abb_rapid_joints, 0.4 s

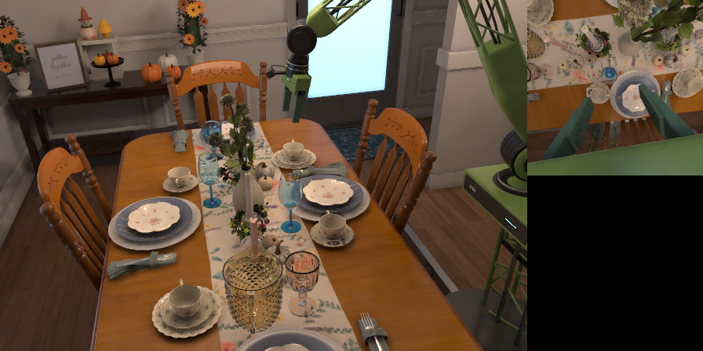R joints 17 23 106 0 42 -25, 763 -216 1185, 15 -5 -99, 14 -99 7, 76. Torso joints 677. Camera 1071 1149 1772, -13 -86 -50, -98 18 -4
MoveAbsJ [17.0,22.8,106.0,0.0,42.3,-25.3], vmax, fine, tool0;
g_MoveTo 76.0;
Set_torso [677.2];

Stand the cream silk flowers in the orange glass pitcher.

MoveAbsJ [17.4,26.7,100.0,0.3,33.2,-35.3], vmax, fine, tool0;
